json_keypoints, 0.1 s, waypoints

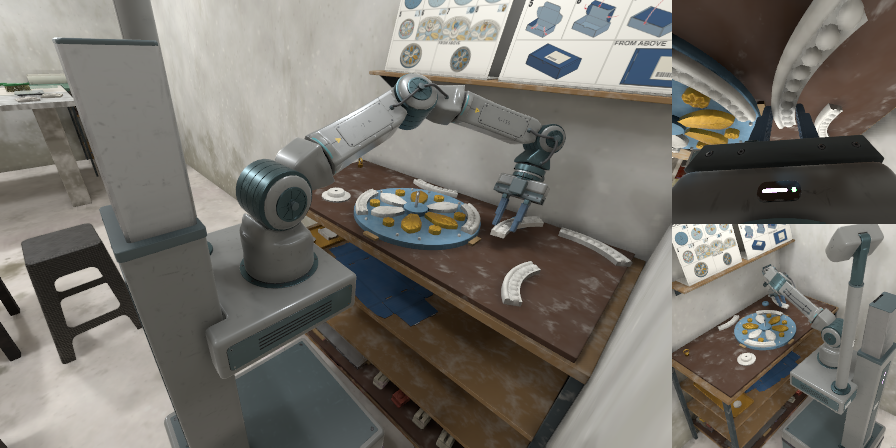R 594 -223 70, -44 -4 -90, 9 -100 1, 33. Base. Camera -199 -502 458, 55 68 -49, 78 -62 2
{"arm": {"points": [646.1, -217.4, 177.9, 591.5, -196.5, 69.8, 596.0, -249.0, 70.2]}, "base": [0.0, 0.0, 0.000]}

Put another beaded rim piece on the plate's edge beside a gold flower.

{"arm": {"points": [656.6, -179.4, 184.3, 607.6, -150.3, 76.6, 601.1, -192.6, 76.6]}, "base": [-0.3, 0.0, 0.000]}
